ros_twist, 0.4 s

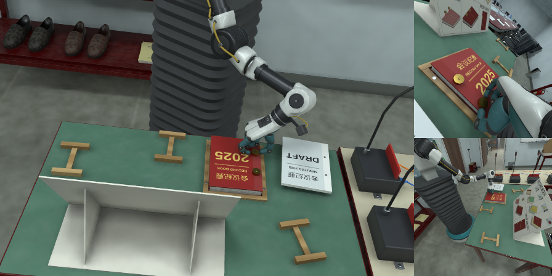R 422 -412 25, 0 0 -100, -75 -66 0, 17, tips 16 25 106, 17 68 108, 6 44 63, -11 42 56, -22 42 52. Base. Camera 765 -1425 991, -34 67 -66, 84 53 11

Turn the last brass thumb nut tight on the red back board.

twist: {linear: {x: -0.001, y: -0.005, z: -0.003}, angular: {x: 0.00, y: 0.00, z: 1.12}}
gripper: {position: 0.017}
thumb: {thumb_x: 0.000, thumb_y: 0.000, thumb_z: 0.000}
index: {index_x: 0.000, index_y: 0.002, index_z: 0.000}
middle: {middle_x: 0.000, middle_y: 0.000, middle_z: 0.020}
ring: {ring_x: 0.000, ring_y: -0.003, ring_z: 0.015}
little: {little_x: 0.000, little_y: 0.000, little_z: 0.009}
cmd_vel: {linear: {x: 0.000, y: 0.000}, angular: {z: 0.000}}
